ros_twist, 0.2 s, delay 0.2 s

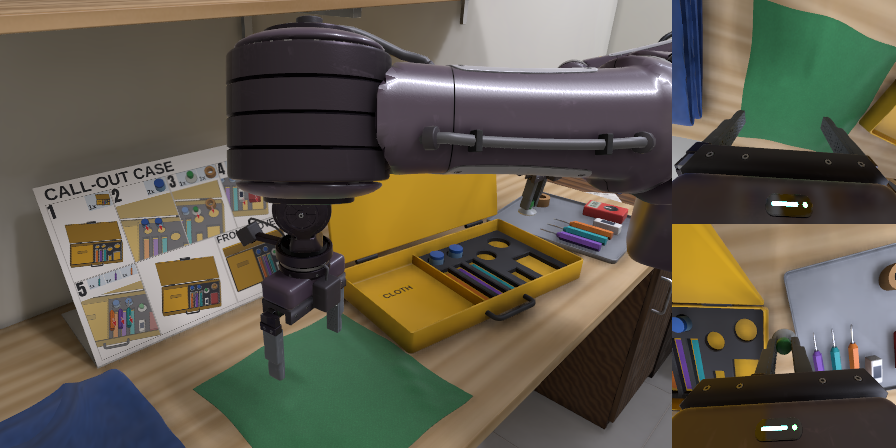R 390 -474 878, 15 -4 -99, -25 -97 0, 20. L 453 244 906, 0 0 -100, 0 -100 0, 110. Base. Camera 81 683 1365, 53 -72 -44, -80 -59 0

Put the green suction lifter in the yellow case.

right_twist: {linear: {x: 0.053, y: 0.261, z: -0.050}, angular: {x: -0.01, y: 0.00, z: -0.21}}
right_gripper: {position: 0.016}
left_twist: {linear: {x: 0.000, y: 0.000, z: 0.000}, angular: {x: 0.00, y: 0.00, z: 0.00}}
left_gripper: {position: 0.110}
cmd_vel: {linear: {x: 0.000, y: 0.000}, angular: {z: 0.00}}
